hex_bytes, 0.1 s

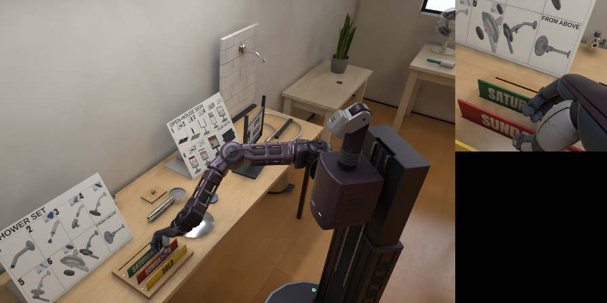R -222 1083 886, -21 86 -47, -82 10 56, 23, tips 13 21 105, 18 57 106, 4 57 105, -11 58 102, -23 59 91. Base. Camera 1161, 2 58 82, 100 -3 0

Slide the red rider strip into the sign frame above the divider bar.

7D8812854800800800CE68008148008008008008007E18008007F38008007F3800800800800
